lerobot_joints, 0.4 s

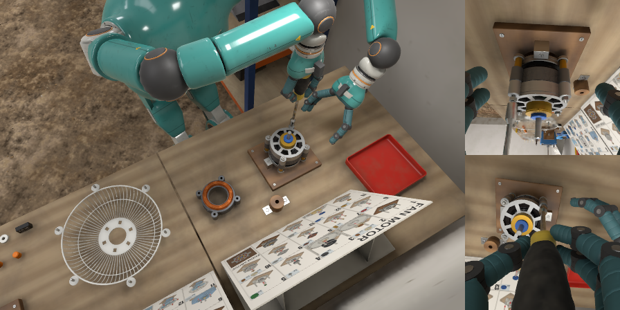R joints 142 35 -82 77 117 -95 -13, 480 52 255, 1 0 -100, 6 100 0, 15, tips 0 -17 145, 12 15 145, -12 16 146. L joints 123 70 -98 91 -41 62 19, 533 111 126, -12 -56 -82, 97 -23 1, 105, tips 0 61 146, 12 -60 147, -12 -61 147. Torso joints 387. Base. Camera 777 -405 930, -37 29 -88, 66 75 -3
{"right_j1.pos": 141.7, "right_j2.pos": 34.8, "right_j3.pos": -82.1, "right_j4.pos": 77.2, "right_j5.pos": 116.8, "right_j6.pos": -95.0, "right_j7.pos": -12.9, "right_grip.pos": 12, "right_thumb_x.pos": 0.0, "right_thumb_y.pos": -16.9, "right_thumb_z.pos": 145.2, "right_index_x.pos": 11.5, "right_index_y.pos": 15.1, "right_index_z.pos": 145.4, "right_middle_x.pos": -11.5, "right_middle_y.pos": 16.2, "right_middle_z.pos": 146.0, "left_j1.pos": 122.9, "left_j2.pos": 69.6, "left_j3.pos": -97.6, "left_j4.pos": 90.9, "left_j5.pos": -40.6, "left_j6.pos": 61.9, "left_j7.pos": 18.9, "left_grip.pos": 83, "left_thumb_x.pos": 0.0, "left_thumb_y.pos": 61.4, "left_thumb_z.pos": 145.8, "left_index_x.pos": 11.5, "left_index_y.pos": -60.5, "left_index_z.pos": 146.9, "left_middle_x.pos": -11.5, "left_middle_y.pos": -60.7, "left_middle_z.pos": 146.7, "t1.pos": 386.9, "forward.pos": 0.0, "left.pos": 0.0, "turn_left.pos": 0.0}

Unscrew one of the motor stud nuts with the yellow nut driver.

{"right_j1.pos": 145.0, "right_j2.pos": 35.3, "right_j3.pos": -87.4, "right_j4.pos": 77.7, "right_j5.pos": 120.9, "right_j6.pos": -91.8, "right_j7.pos": 40.6, "right_grip.pos": 0, "right_thumb_x.pos": 0.0, "right_thumb_y.pos": 5.4, "right_thumb_z.pos": 135.0, "right_index_x.pos": 11.5, "right_index_y.pos": -5.5, "right_index_z.pos": 135.6, "right_middle_x.pos": -11.5, "right_middle_y.pos": -3.5, "right_middle_z.pos": 137.2, "left_j1.pos": 122.9, "left_j2.pos": 69.6, "left_j3.pos": -97.6, "left_j4.pos": 91.0, "left_j5.pos": -40.6, "left_j6.pos": 61.9, "left_j7.pos": 18.9, "left_grip.pos": 84, "left_thumb_x.pos": 0.0, "left_thumb_y.pos": 62.2, "left_thumb_z.pos": 145.9, "left_index_x.pos": 11.5, "left_index_y.pos": -60.6, "left_index_z.pos": 146.7, "left_middle_x.pos": -11.5, "left_middle_y.pos": -60.9, "left_middle_z.pos": 147.0, "t1.pos": 386.9, "forward.pos": -0.2, "left.pos": 0.0, "turn_left.pos": 0.0}
